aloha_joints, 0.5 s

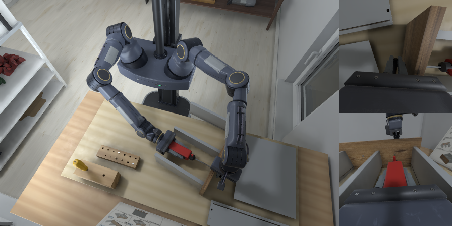R joints -11 90 28 66 94 30 15, 538 314 79, 21 97 -13, 98 -21 2, 42. L joints 46 64 61 45 -71 83 -22, 596 502 91, 6 0 -100, -25 -97 -2, 11. Torso joints 560. Base. Camera 854 364 988, -48 -17 -86, -31 95 -2
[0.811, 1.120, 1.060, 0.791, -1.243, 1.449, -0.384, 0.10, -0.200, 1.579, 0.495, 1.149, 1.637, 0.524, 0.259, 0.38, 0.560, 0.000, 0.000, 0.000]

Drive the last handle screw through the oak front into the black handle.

[0.802, 1.127, 1.064, 0.772, -1.226, 1.466, -0.397, 0.00, -0.204, 1.582, 0.499, 1.147, 1.641, 0.521, 0.267, 0.29, 0.560, 0.000, 0.000, 0.000]
